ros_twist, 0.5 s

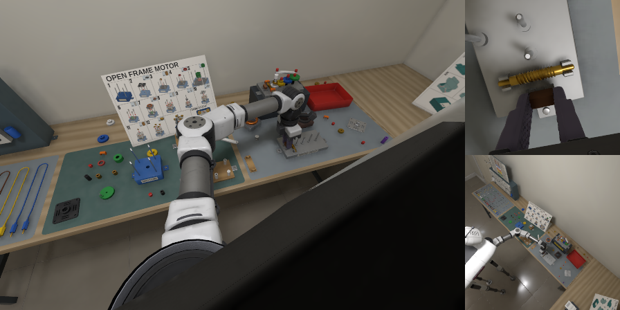R 590 -513 47, -9 -11 -99, -97 24 6, 25. Base. Head -30 52. Camera 235 -38 666, 53 -31 -79, -50 -86 0

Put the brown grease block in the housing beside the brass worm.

twist: {linear: {x: 0.004, y: 0.002, z: -0.007}, angular: {x: 0.11, y: -0.09, z: 0.00}}
gripper: {position: 0.000}
cmd_vel: {linear: {x: 0.000, y: 0.000}, angular: {z: 0.000}}
head: {pan: 0.00, tilt: 0.00}
